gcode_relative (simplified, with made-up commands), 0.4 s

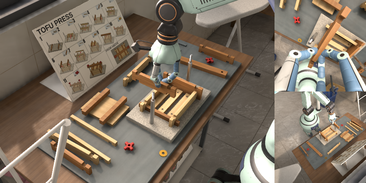R 349 106 198, 1 9 -100, -1 -100 -9, 6, tips 0 -15 146, 6 7 143, -5 7 143. Base. Camera -28 767 848, 43 -60 -68, -81 -59 1

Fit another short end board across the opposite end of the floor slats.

G91 G1 X-18.4 Y-8.1 Z-73.4 A-0.1 B-0.1 C0.5 S0.0
M100 (thumb) 0.0 -1.0 1.0
M100 (index) 0.0 0.0 1.0
M100 (middle) -0.1 1.0 1.0
